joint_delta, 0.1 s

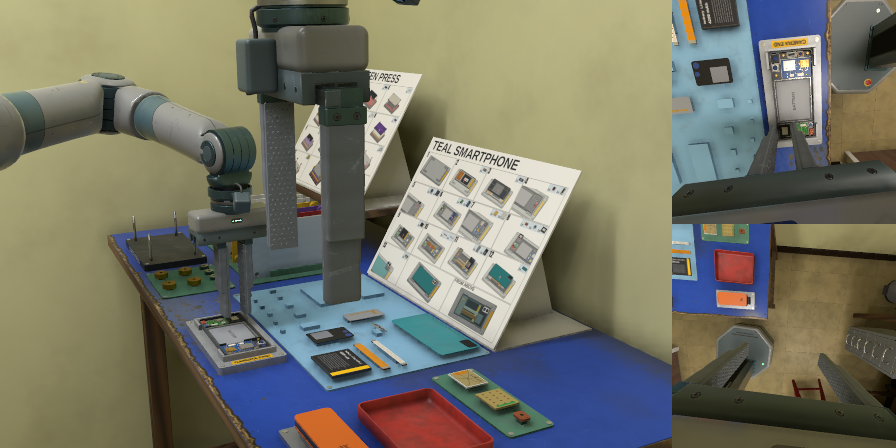R joints -11 124 35 127 -52 85 -131, 389 -349 1119, 0 0 -100, 0 -100 0, 128. L joints 95 60 -104 128 86 -81 -14, 470 299 840, 0 1 -100, -99 -13 0, 23. Torso joints 627. Base. Camera 219 -871 1285, 33 91 -25, 94 -35 -2

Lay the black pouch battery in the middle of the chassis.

R498499499501498498501500 L503427513469519496728540 T502 B500500500
